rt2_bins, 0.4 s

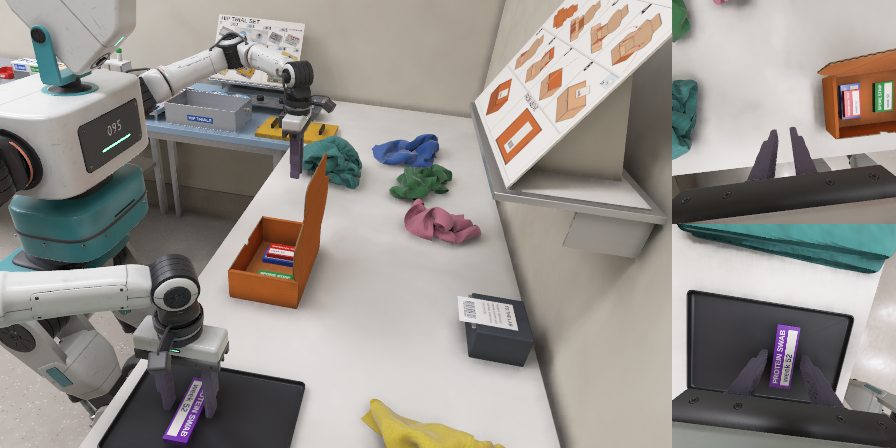R 451 -371 27, -1 0 -100, -100 -1 1, 60. L 470 282 157, 1 1 -100, 0 -100 -1, 22. Base. Camera 717 -814 695, -10 84 -53, 98 16 8

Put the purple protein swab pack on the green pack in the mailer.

0 128 128 121 128 129 126 149 128 128 128 128 128 128 211 128 128 128
